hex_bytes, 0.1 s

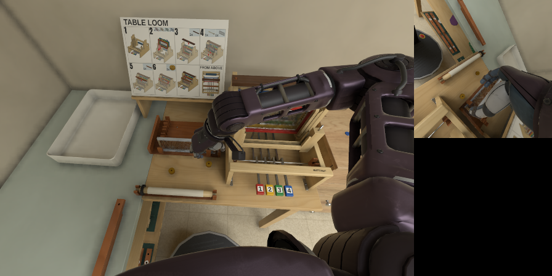R 12 451 257, 31 92 24, -94 34 -6, 54, tips 12 6 104, 20 73 106, 6 72 105, -8 34 55, -18 33 50. Base. Head -10 56. Camera 1487, 0 83 56, 100 0 0

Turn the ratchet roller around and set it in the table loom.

8488E78407D177367D543800800800800800800800800800800800800800800800800800800800800
